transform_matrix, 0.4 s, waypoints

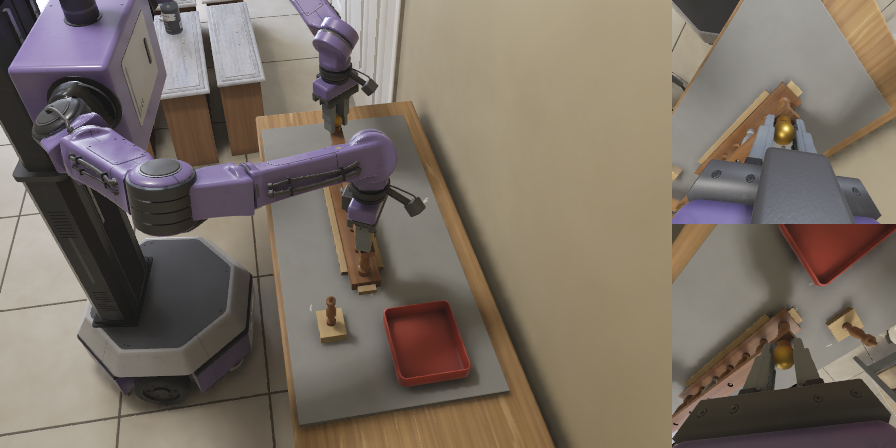R 568 -314 143, 0 0 -100, -36 -93 0, 28. L 522 33 143, 0 0 -100, 74 67 0, 28. Base. Camera 487 -1022 988, 2 66 -75, 100 -3 0
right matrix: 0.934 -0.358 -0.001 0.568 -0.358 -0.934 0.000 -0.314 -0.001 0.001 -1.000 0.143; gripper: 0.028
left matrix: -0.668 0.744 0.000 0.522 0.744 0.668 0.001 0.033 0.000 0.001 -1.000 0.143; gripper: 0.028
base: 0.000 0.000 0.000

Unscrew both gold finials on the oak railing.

right matrix: 0.743 0.669 -0.001 0.568 0.669 -0.743 0.007 -0.315 0.004 -0.006 -1.000 0.143; gripper: 0.000
left matrix: -0.966 -0.260 -0.001 0.523 -0.260 0.966 0.001 0.032 0.001 0.001 -1.000 0.143; gripper: 0.018
base: 0.000 0.000 -0.001
